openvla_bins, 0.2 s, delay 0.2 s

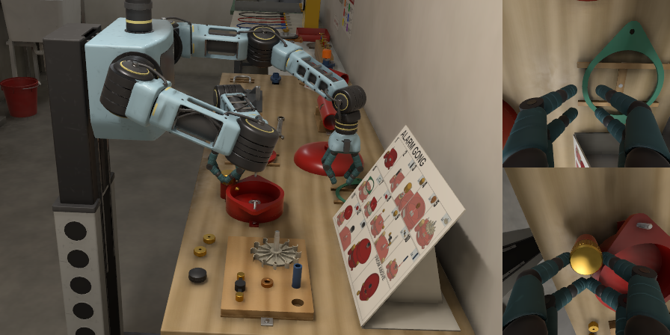R -66 25 1547, -4 91 41, 98 13 -18, 34, tips 19 -25 131, 19 25 131, -19 6 125, -19 -5 125. L 244 26 1583, -4 91 41, 100 4 1, 24, tips 19 20 131, 19 -20 131, -19 -20 131, -19 20 131. Base. Camera 733, 4 -91 -41

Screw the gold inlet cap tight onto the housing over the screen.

127 128 128 127 137 132 45 128 128 128 128 128 128 128 128 128 128 128 128 128 128 128 128 128 128 54 128 128 128 128 128 128 128 128 128 128 128 128 128 128 128
